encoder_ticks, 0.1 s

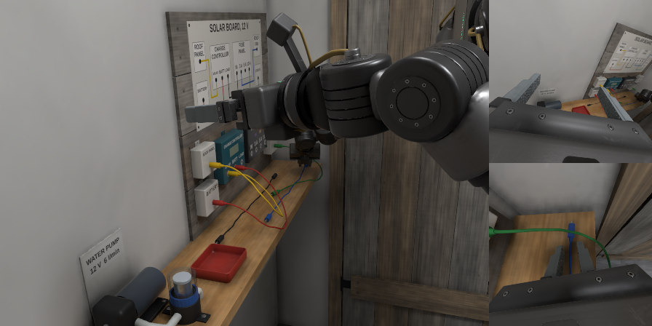R joints 31 34 -38 62 1 -78 -82, 585 -562 29, 16 -68 -71, -97 -23 0, 26. L joints -15 50 52 136 -57 -2 -97, 449 431 446, 90 -41 -15, -41 -91 -1, 110. Torso joints 916. Base. Camera 210 959 553, 36 -88 -31, -93 -36 -6
2396,2434,1614,2752,2059,1157,1110,26,1881,2617,2645,3593,1395,2029,942,110,916,0,0,2048

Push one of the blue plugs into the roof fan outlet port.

2407,2422,1648,2700,2044,1185,1104,26,1881,2617,2645,3593,1396,2029,942,110,916,0,0,2048
